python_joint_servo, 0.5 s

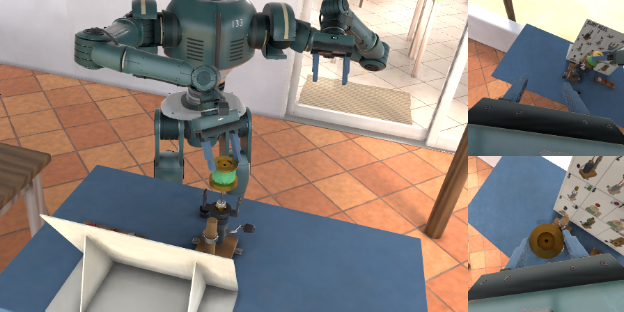R joints 100 26 -97 94 -103 66 49, 564 -40 290, 46 20 -87, 39 -92 -1, 65. L joints 59 71 -17 137 -98 94 41, 398 267 435, 69 -18 -70, -25 -97 -1, 68. Torso joints 483. Base. Camera 1524 -261 970, -81 20 -56, 19 98 9
right.servo_j([1.746, 0.460, -1.698, 1.640, -1.799, 1.145, 0.861])
right.gripper.move(0.065)
left.servo_j([1.024, 1.234, -0.297, 2.394, -1.713, 1.643, 0.718])
left.gripper.move(0.068)
torso.move(0.483)
base.move(0.000, 0.000, 0.000)

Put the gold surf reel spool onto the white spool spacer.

right.servo_j([1.655, 0.451, -1.778, 1.646, -1.917, 1.045, 0.927])
right.gripper.move(0.055)
left.servo_j([1.026, 1.233, -0.297, 2.393, -1.713, 1.644, 0.719])
